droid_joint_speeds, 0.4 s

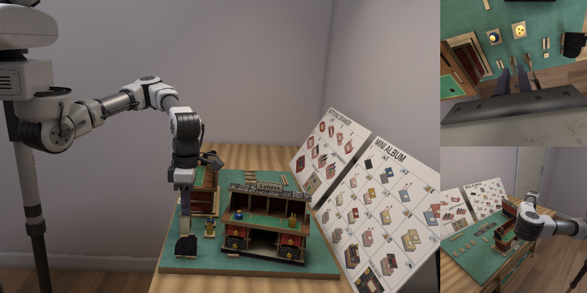R joints -51 101 89 130 81 83 -69, 593 -96 83, 0 0 -100, -17 -98 0, 18. Torso joints 610. Base. Camera 544 -921 506, 15 94 -29, 99 -15 3

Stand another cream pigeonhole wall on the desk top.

[0.01, -0.03, 0.09, 0.01, 0.08, -0.04, -0.01, 0.84, 0.000, 0.000, 0.000, 0.000]
